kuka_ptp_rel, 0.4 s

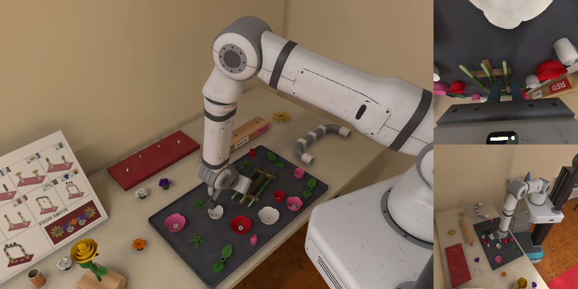R joints -40 68 104 -75 42 -12, 505 186 747, 36 -53 -77, 83 55 0, 19. Torso joints 596. Base. Camera -202 500 1553, 73 -24 -63, -36 -93 -6

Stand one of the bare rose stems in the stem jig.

PTP_REL {A1 -0.08, A2 0.15, A3 -0.05, A4 -0.26, A5 -0.03, A6 0.13}
